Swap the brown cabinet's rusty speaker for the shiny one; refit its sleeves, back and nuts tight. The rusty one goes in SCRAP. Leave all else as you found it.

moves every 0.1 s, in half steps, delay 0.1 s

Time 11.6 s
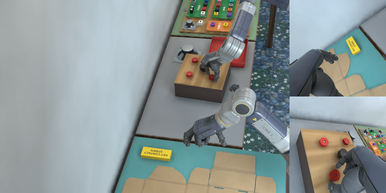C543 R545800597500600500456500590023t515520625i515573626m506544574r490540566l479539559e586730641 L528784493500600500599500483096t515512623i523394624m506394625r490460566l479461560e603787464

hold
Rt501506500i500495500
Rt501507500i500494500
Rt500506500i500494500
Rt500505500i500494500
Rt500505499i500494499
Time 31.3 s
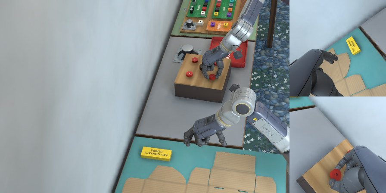C543 R545801597500600501400500492010t516529624i515565625m507544569r490540561l479540555e604737670 L528784494500600500599500483096t515512623i523394624m506394625r490460566l479461560e603787464

R502498502498426500500t500514496i502486496m500500497r500501497l500501498
R500500502498430500500
R500498502500432500500m500500497l500501498
R500498502500430500500m500501498r499501499
R498498502498428500500e488572486
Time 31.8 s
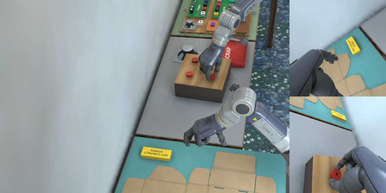C543 R545801597500600501430500429010t516529624i515565625m507544565r491541557l479541552e611742676 L528784494500600500599500483096t515512623i523394624m506394625r490460566l479461560e603787463

R498498502498418498500e473596463
R500500502500408498500t499514496m500501499r500502499l500501499
R500500502500400498500
R500500500500394500500t498512497i502488497
R502498500500410500500t499505499i501495499r500499500
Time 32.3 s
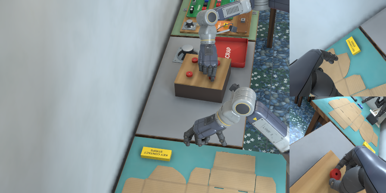C543 R545801597500600500504500400011t517529624i515565625m507545563r490543556l478542551e603758667 L528784494500600500599500483096t515512623i523394624m506394625r490460566l479461560e603787464

R502498500500434498500t500499500i500501500m500499501l500499501e453480442
R502500500500474498500t500498500i500502500
R502500500502514500500t500497500i500503500
R502500502502556500500t499496500i500504500
R504498501500590500500t499496500m500499504r500499502l501500501e556518565
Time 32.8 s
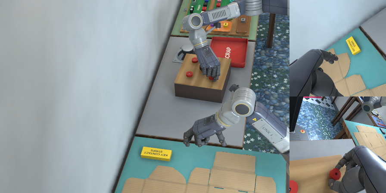C543 R544801597499600500545500411015t517526625i515568625m507544564r490542556l478541551e595756657 L528784494500600500599500483096t515512623i523394624m506394625r490460566l479461560e603787464

R505498503498604500500t498497500m499500506r500499506l501497503
R504498501498604500500m499500506r500499505l501498505e561498560
R502498500498596500500m500500506
R502498500498586500500m500499504r500500502l501500503
R502500500500582500500m500500502r500500502
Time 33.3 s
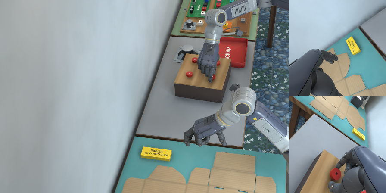C543 R545801597500600501457500410020t516523625i515571625m506544571r490540562l479539556e610757674 L529784494500600500599500483096t515512623i523394624m506394625r490460566l479461560e603787464

R502500500500580500500m500500502r500500502l500500502e501482504
R502498500498578500500r500500502
R502498500500580500500r500500502
R500498500500586500500r500500502l500500501
R500498500500594500500e445498451
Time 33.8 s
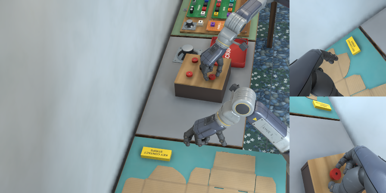C543 R545801597500600501406500465020t515522625i515571625m507543574r490540565l478539559e610752674 L528784494500600500599500483096t515512623i523394624m506394625r490460566l479461560e603787464

R500498500500600500500
R500498500500606502500e430502419
R502500500500610500500e433500410
R504500499502606498500t500504500i500496500e439476408
R504500501502588498500t500506500i500495500e453454422
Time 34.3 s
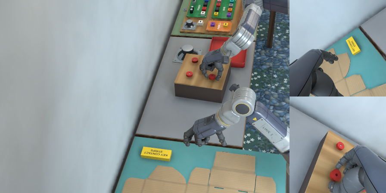C543 R545801597499600499418500557020t515522625i515571625m507543574r490540566l478539559e593753656 L528784494500600500599500483096t515512623i523394624m506394625r490460566l479461560e603787464

R502498502502564500500i500495500e470456446
R502498502500522500500t499505500i500495500
R502498502500480500500t500504499i501495499m500500499r500500499
R503498504500438500500t501509497i502490497m500500497r500500497l501501498e523480547
R503500504500408500500t501513496i502486496
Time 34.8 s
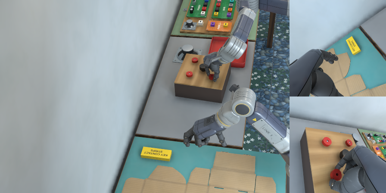C543 R545801597500600500445499584012t515528625i515567626m507543574r490540566l478539559e587745647 L528784493500600500599500483096t515512623i523394624m506394625r490460566l479461560e603787463

R502498502500396500500t500512497i501489497m500500497r500500497l501501497e555480589
R502498502500392500500t500513496i501488496m500500497r500500497
R502498502500396500500m500500497r500500497l500500498e568494579
R502498502500402500500m500500497r500500497l500500498
R502498502498410500500m500500497r500500497l500500498
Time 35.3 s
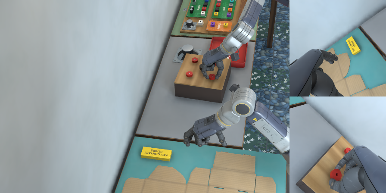C543 R545801597500600501400500504011t516529624i515565625m507543569r490540561l479540555e602740668 L528784494500600500599500483096t515512623i523394624m506394625r490460566l479461560e603787464

R502498502498420500500
R500498502498426500500t499512497m500500497r500501498l500501498
R500498502498430500500
R500498502498430500500
R500498502498430500500m500501498r499501498l500501499
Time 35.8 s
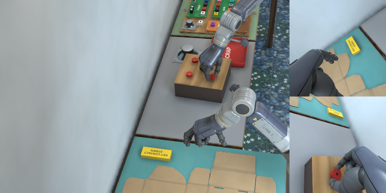C543 R545801597500600501425501434010t516529624i515566625m507543565r490541558l478541552e611743676 L528784494500600500599500483096t515512623i523394624m506394625r490460566l479461560e604787464

R498496502500424500500e478570475
R498498502500412500500
R500498502500402498500
R500498500500396498500
R500498500498400498500t499507498i501492498r500501500
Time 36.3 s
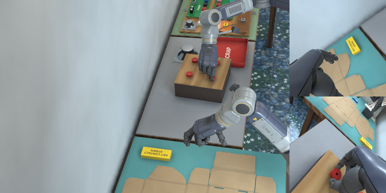C543 R545801597500600501494501400011t516529624i515566625m507544563r490542556l478542551e604756669 L528784494500600500599500483096t515512623i523394624m506394625r490460566l479461560e603787464

R500498500498420498500t500501500i500499500r500501500e446484433
R502498500500446500500t500499500i500501500r500499500
R502498500500474500500t499497500i500502500r500499500
R502498500t498496500i500503500
Rt499497500
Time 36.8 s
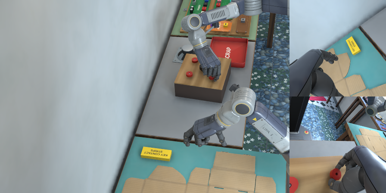C543 R545801597499600500554500416014t518527624i515568625m507544563r490541556l478542551e593754655 L528784494500600500599500483096t515512623i523394624m506394625r490460566l479461560e603787464

Rt499497500i500501500m500499502r500500502l500499501
R502498500500506500500m500499506r500499504l501498503
R504498499500520500500t499498500i500501500m500500507l501497504
R504500501500544500500m500500506r500499506l501499505
R502500502500576500500m500500502e547510560
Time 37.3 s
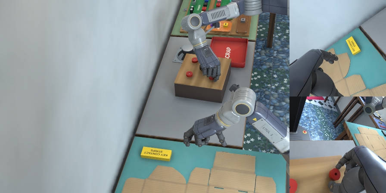C543 R545801597500600500549500413019t516523624i515571625m507543568r490540560l479539554e594755656 L528784493500600500599500483096t515512623i523394624m506394625r490460566l479461560e603787464

R502498502500596500500m499500502r500500504l500500503
R503498504500600500500m499500502
R502498502498598502500r500500502l500500502e554486553
R504498499498590502500m500500502
R504498499498580500500m500500502
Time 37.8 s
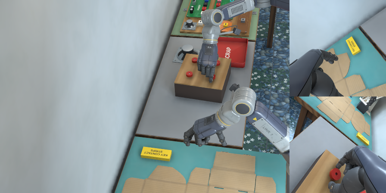C543 R545801597500600501466501406020t515522624i515572625m506543572r490540565l478539559e608755673 L528784494500600500599500483096t515512623i523394624m506394625r490460566l479461560e603787463

R502498498498576500500
R502498500500576500500e498478502
R502500500500576498500
R502500500500578500500
R500498500500584502500
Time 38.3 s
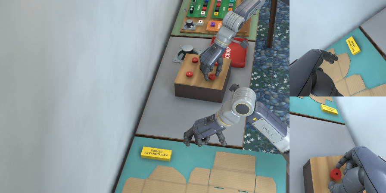C543 R545801597501600500411501454020t515522624i515572625m506543574r490540566l478539560e611748676 L528784494500600500599500483096t515512623i523394624m506394625r490460566l479461560e603787464

R500498500500592502500e445494451
R500498500500600500500
R500498500500606500500e430508415
R500500500500608500500e435510408
R502500502502606500500t499504500i500496500e443490407
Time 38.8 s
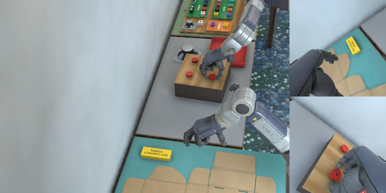C543 R545801597500600500409500540020t515522624i515572625m506543574r490540566l478539560e596748661 L528784494500600500599500483096t515512623i523394624m506394625r490460566l479461560e603787464

R504500501502586498500i500495500e457464423
R504498499500560500500t500504500i500495500e475462451
R504498501500518500500t500504500i500495500
R503498504500476498500t500504500i500499500e506486513
R502500502500436498500t501500500i500497500
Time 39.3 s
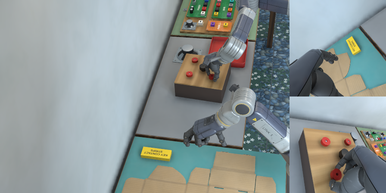C543 R545801597499600500451499587013t515527624i515568626m506543574r490540566l478539560e587743645 L528784493500600500599500483096t515512623i523394624m506394625r490460566l479461560e603787464

R502500502500406500500t500505498i501492498m500501499r500500499l500500499e541480577
R503500504500394500500t500511497i502487497m500500497r500500497l501500497e557476591
R502498502500392500500t500513496i502487496m500500497
R502496502500398500500m500500497r500500497l501501497e568494581
R502498502498404500500t500513496i502487496m500500497r500500497
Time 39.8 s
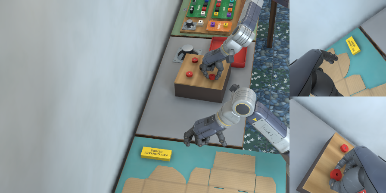C543 R545801597501600501402500522010t516529624i515565625m506543571r490540564l479539557e598738664 L528784494500600500599500483096t515512623i523394624m506394625r490460566l479461560e603788463

R502498502498414500500t500513497m500500497r500500497l500500498
R502498502498424500500m500500497r500500497l500500498e537502531
R502498502498428500500
R500498502498430500500m500500497r500501497l500501498
R500498502498430500500
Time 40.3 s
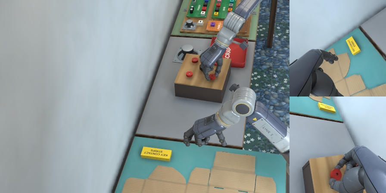C543 R545801597501600501416501445010t516529624i516565625m506543567r490540560l479540554e610738676 L528784494500600500599500483096t515512623i523394624m506394625r490460566l479461560e603787464

R500496500498430502500t499511497i501488497m500501497r500501498l500501498e495560495
R500496500500424502500t500513496i502487496l500501498e483586478
R500498500500412500500i502487496m500501499r500501499e466590456
R500498500500402500500t499513496
R500498500500396500500r499501499
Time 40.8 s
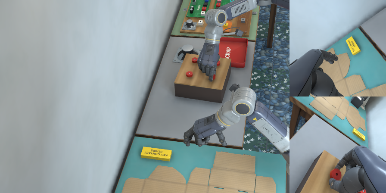C543 R545801597500600500474501404010t517529624i516565625m506544563r490541557l478542551e607757672 L528784494500600500599500483096t515512623i523394624m506394625r490460566l479461560e603787464

R502498500500400500500t499508498i501491498r500501500
R502498500500418500500t500502500i500498500r500500501e446480435
R502498500500448500500t500499500i500501500r500499500
R502498500502490500500t499498500i500502500
R502498500502532500500t499497500i500504500
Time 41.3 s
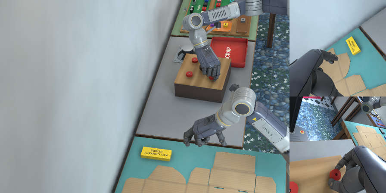C543 R545801597500600499550499413013t518527624i515566626m506545563r490542557l478542551e594756656 L528784494500600500599500483096t515512623i523394624m506394625r490460566l479461560e603787464

R502500502502572502500t499497500i500504500e544512556
R503500504502596502500
R503500504500604500500m500499502r500500502l500499501e564506566
R502498502498602500500t499499500i500501500m500499506r500499504
R502498500498592502500t498499500i500501500r500499507l501498505
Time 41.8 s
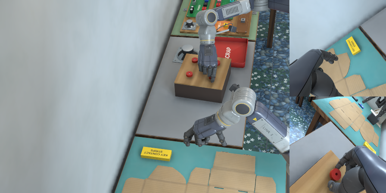C543 R545801597500600501485501401018t517524624i515570625m506544564r490541557l478541551e606758670 L528784494500600500599500483096t515512623i523394624m506394625r490460566l479461560e603787464

R502498500498584500500i500501500m500500506l501499504
R502498500500580500500t499499500m500500505r500500504l501498504
R502498500500578500500m500500504r500500502l501499503
R504500499500578500500r500500502l500499502
R502500500500582500500m500500502l500500502
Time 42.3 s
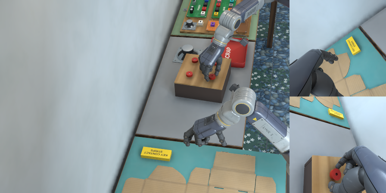C543 R545801597500600501418500443020t516522624i515571625m506543573r490540565l479539557e612752676 L528784494500600500599500483096t515512623i523394624m506394625r490460566l479461560e603787464

R500498500500590500500
R500498500500596500500
R500498500500604502500l500501501e433508429
R500500500500608502500e432508415
R502500500500610500500e434494406
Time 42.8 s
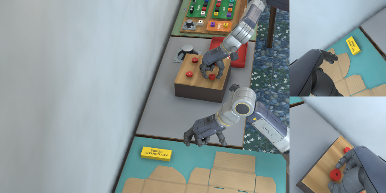C543 R545801597500600500404500527020t515522624i515571625m506543574r490540566l479539559e599753664 L528784494500600500599500483096t515512623i523394624m506394625r490460566l479461560e603787464

R504500499502600498500t500505500i500495500e443466411
R504498501502578498500e460452431
R502496502500548500500t500505500i500495500e481464462
R502498502500506500500t500504500i499500500
R503500504500464500500t500502499i500496499e512486529
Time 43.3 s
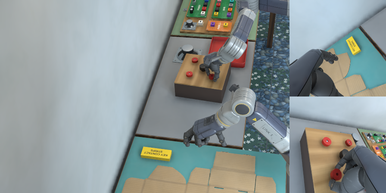C543 R545800597500600500452500587013t516527624i515568626m506543574r490540566l479539560e587745645 L528784493500600500599500483096t515512623i523394624m506394625r490460566l479461560e603787464

R503500504500424500500t500506498i501491498m500500498r500501498l500500498
R502498502500400498500t500511496i502486496m500500497r500500497e546478580 Le498500498
R504498501500394498500t499513496i502487496m500500497r500500497l501500497
R504498501500394500500t499513496i502487496m500500497r500500497e567490586
R504498501498398500500t499513497m500500497r500500497l501501498
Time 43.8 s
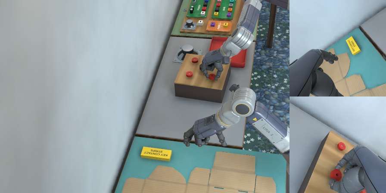C543 R545801597501600500407501535011t517529624i515565625m507543572r490540563l479539557e596741661 L528784494500600500599500483096t515512623i523394624m506394625r490460566l479461560e603787464

R502498502498404500500m500500497r500500497l500500498e561496558
R502498502498414500500m500500497r500500497l500500498
R503498504498424500500
R500498502498428500500i502486496m500500497r500501497l500501498
R500498502498428502500
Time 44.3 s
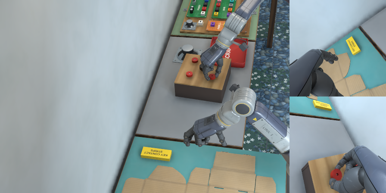C543 R545801597501600501412501452010t516529624i515566625m507543567r490540559l479540554e610740675 L528784494500600500599500483096t515512623i523394624m506394625r490460566l479461560e603787463

R500498502498426502500m500500497l500501498
R498498502498424500500
R498498502500416500500m500501498r499501499l500501499e471572466
R500498502500406500500
R500500500500398498500
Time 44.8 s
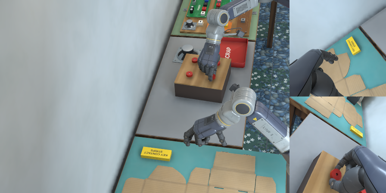C543 R545801597500600501467501406011t517529624i515565625m507544563r490541556l478541551e608754673 L528784494500600500599500483096t515512623i523394624m506394625r490460566l479461560e603787463

R500500500500394498500t499511497i502489497m500501500r500501500e431494425
R500498500498410500500t500505499i501495499
R500498500498432500500t500499500i500501500m500499500r500499500
R502498500500460498500t500498500i500502500m500499500r500499500
Rt499497500i500502500
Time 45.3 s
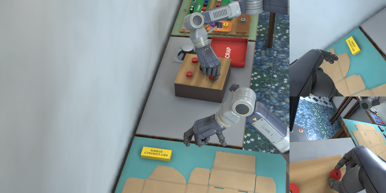C543 R545801597499600500549500413012t518528624i515567625m507545563r490542556l478542551e594755657 L528784494500600500599500483096t515512623i523394624m506394625r490460566l479461560e603787463

Rt499497500i500503500
Rt499497500
Rt499497500i500501500m500500501r500500501l500499501
R502498500500512500500t499498500m500499506r500500503l501498503
R502498500500530502500t499498500i500501500m500498507r500499503l500499502e518504526
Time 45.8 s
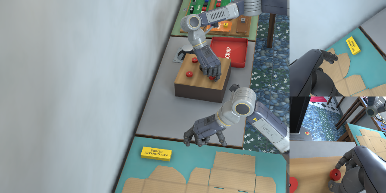C543 R545800597500600501554500416019t517523624i515570625m507544563r490541557l478541552e592754654 L528784494500600500599500483096t515512623i523394624m506394625r490460566l479461560e603787463

R502500502500560502500t499499500m500499507r500499506l501499505
R503500504500590500500t499499500m500501505e556510569
R503498504498602500500t499500500m500501504r500500504l500500503
R502498502498600502500r500500502l500500502
R502498500498592502500r500500502e547484544
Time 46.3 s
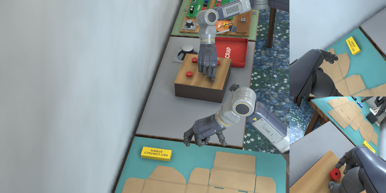C543 R545801597500600501484501401020t516522624i515571625m507543573r490540564l478540558e604756669 L528784494500600500599500483096t515512623i523394624m506394625r490460566l479461560e603787463

R502498500498584500500r500500502
R502498500498580500500l500500501
R504500499500578500500
R504500499500576498500
R502498500500578500500
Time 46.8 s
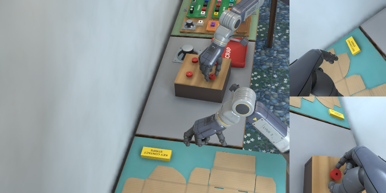C543 R545801597500600501419501442020t515522624i515571625m507543574r490540566l478539559e612749676 L528784494500600500599500483096t515512623i523394624m506394625r490460566l479461560e603787463

R500498500500584500500
R500498500498590502500
R500498500500596502500e439502442
R500498500500602500500
R500498500500608500500e430512407
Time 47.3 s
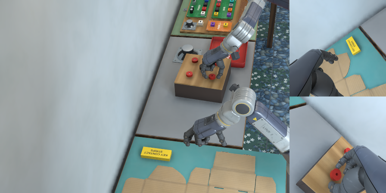C543 R545800597500600500403500522020t515522624i515571625m507543574r490540566l478539559e601748667 L528784494500600500599500483096t515512623i523394624m506394625r490460566l479461560e603787463

R502500500502610498500e436498402
R504502501502594498500t500505500i500496500e452474418
R504500501502572500500e467460436
Ri500496500
R502498502500494500500t500504500i500496500e500484502
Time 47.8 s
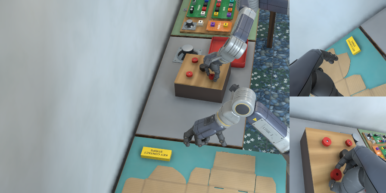C543 R545801597499600501451499587014t516526624i515568625m507543574r490540566l478539559e587744646 L528785493500600500599500483096t515512623i523394624m506394625r490460566l479461560e603787464

R502498502498452498500t500501500i499500500e518480540
R502498502500416498500t500503499i500495499r500500499
R503500504500396500500t500508498i501491498m500500497r500500497l501500498e550482584
R503500504500392500500t500513496i502487496
R504498501500396500500m500500497r500500497l501501497e566492582
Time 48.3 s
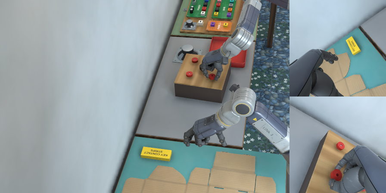C543 R545801597500600500408500539011t517528624i515565625m507543572r490540564l479539558e593739657 L528784494500600500599500483096t515512623i523394624m506394625r490460566l479461560e603787464

R502498502498400500500t499514496i502488496m500500497r500500497
R502498502498408500500m500500497r500500497l500500498e558498556
R503498504498420502500t499513497m500500497r500500497l500500498
R500498502498426500500i502487497m500500497r500500497l500500498
R500498502498430500500
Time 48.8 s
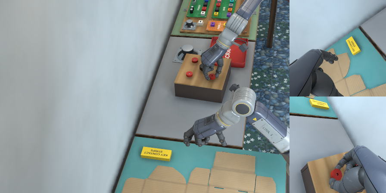C543 R545801597501600501410501456010t517530624i515565625m507543567r490540560l479540555e609738674 L528784494500600500599500483096t515512623i523394624m506394625r490460566l479461560e603787463

R498498502498430502500m500500497r500501498l500501498
R498498502498430502500
R498498500500428500500e488578484
R498498500500418500500m500501499r500501499l500501498e473594463
R500498502498410500500t498511497i501490497
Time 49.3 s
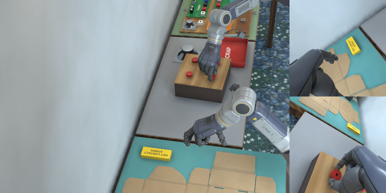C543 R545800597500600501459501409010t518529624i516564625m507543564r490541557l478541552e610750675 L528784494500600500599500483096t515512623i523394624m506394625r490460566l479461560e603787463

R500498500498418500500t499504499i500496499l501500500
R500498500500436500500t500499500i500501500m500499501r500499501l500499501
R500498500500464500500t499498500i500502500
Rt499497500i501503500l500500501
Rt499496500i500504500
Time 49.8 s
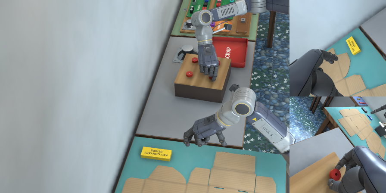C543 R545800597499600500514500401013t519526625i515566625m507543564r491541558l478541552e601758665 L528784494500600500599500483096t515512623i523394624m506394625r490460566l479461560e603787463

Rt498496500i500504500m500500504r500500503l501499503
Rt498497500m500500506r500500504l500499504
Rt498499500m499500506r500499503l500500503
R502500502500514500500m499500505r500499503l500500503
R502500502500532500500t499500500m500500504
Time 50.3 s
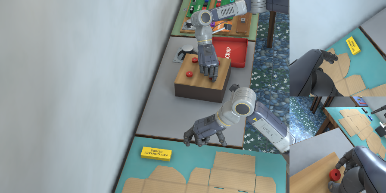C543 R545800597500600500513500401020t516522624i515571625m506543571r491540562l478541556e601758664 L528784494500600500599500483096t515512623i523394624m506394625r490460566l479461560e603787463

R503498504502562500500r500500502e535500535
R502498502500588500500r500500502l500500501
R504498501498592500500r499501503l501499502e542478543
R504498499498584500500
R502498500500580500500l500499501e512482512
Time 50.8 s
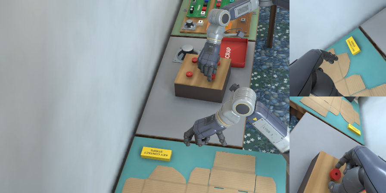C543 R545800597500600501447501415020t515522624i516571625m507543574r490540566l479540559e610756674 L529784494500600500599500483096t515512623i523394624m506394625r490460566l479461560e603787463

R502500498500580500500
R502500500500580500500
R502498500500582500500
R502498500500588500500
R500498500500594502500e445498451
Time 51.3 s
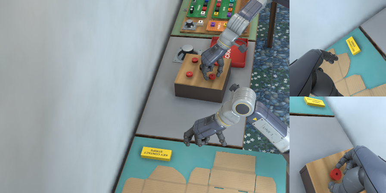C543 R545800597501600501403501476020t515522624i516571625m507543574r490540566l478539560e609752674 L528784494500600500599500483096t515512623i523394624m506394625r490460566l479461560e603787463

R500498500500602502500
R500498500500608500500e430504415
R502500500500608500500e435498408
R502500502502602500500e443470413
R502500502502584498500e458456429
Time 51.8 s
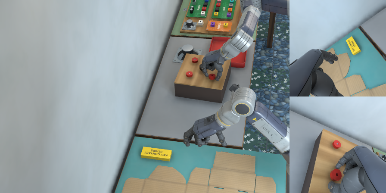C543 R545800597499600499426500567020t515522624i516571625m507543574r490540566l478539560e592753655 L528784494500600500599500483096t515512623i523394624m506394625r490460566l479461560e603787463

R504498501500560498500e472460447
R504498501500530500500
R502498502500510500500
hold
Rt500505500i500496500
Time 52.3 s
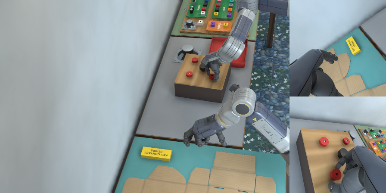C543 R545800597500600500457500590020t515522624i516571625m507543574r490540566l478539560e586745644 L528784494500600500599500483096t515512623i523394624m506394625r490460566l479461560e603787463

hold
Rt499505500i499496500
Rt499505500i499496500
Rt500502499i500497499
Rt501506498i501493498m500501498r500500498l501500498
R502498502500496500500t501509497i502490497m500500497r500500497
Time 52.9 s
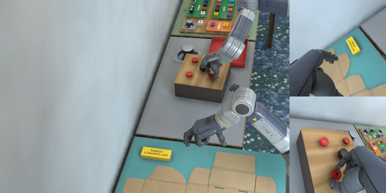C543 R545800597500600500456500590012t515528624i515567625m507543574r490540566l478539560e586745644 L528784493500600500599500483096t515512623i523394624m506394625r490460566l479461560e603787463

R502498502500482500500m500500497l501501497e503478510
R502496502500462500500t500509498m500500497r500500497
R502494502500434500500m500500497r500500497l501500498
R500494502498410500500t500511497i501489497m500500497r500500497l500500498e541478575
R503496504498402500500t500509498i501491498m500500497r500500497l500500498
